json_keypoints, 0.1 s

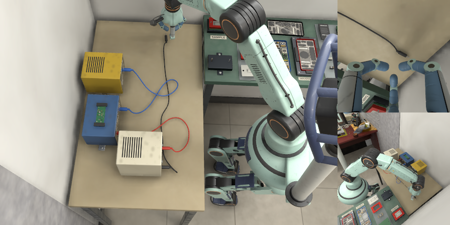R 421 -389 877, 0 0 -100, 21 -98 0, 24, tips 0 -20 132, 17 10 132, -18 10 132. Base. Camera 324 506 1995, 4 -42 -91, -99 -15 3
{"arm": {"points": [421.8, -388.7, 996.6, 416.7, -367.4, 876.5, 426.3, -410.7, 876.6], "thumb": [0.0, -20.0, 132.4], "index": [17.3, 10.1, 132.5], "middle": [-17.6, 10.2, 132.4]}, "base": [0.0, 0.0, 0.000]}

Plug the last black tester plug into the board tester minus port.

{"arm": {"points": [427.8, -387.6, 979.6, 422.5, -366.1, 859.5, 432.5, -409.8, 859.6], "thumb": [0.0, -20.6, 132.5], "index": [18.0, 10.7, 132.5], "middle": [-18.0, 10.2, 133.0]}, "base": [-0.1, 0.0, 0.000]}
